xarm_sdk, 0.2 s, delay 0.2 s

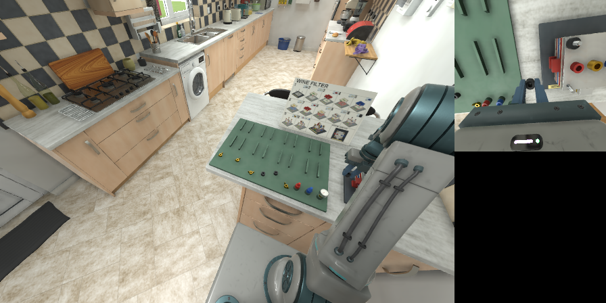R 531 -145 111, -1 0 -100, -4 -100 0, 18. Base. Camera -6 183 669, 59 27 -76, 42 -91 0
arm.set_servo_cartesian([530.7, -145.1, 111.3, -179.9, 0.3, -2.3])
arm.set_gripper_position(136)
base.move(0.0, 0.0, 0.0)

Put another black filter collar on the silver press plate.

arm.set_servo_cartesian([567.6, -237.9, 127.7, -180.0, 0.2, -2.3])
arm.set_gripper_position(54)
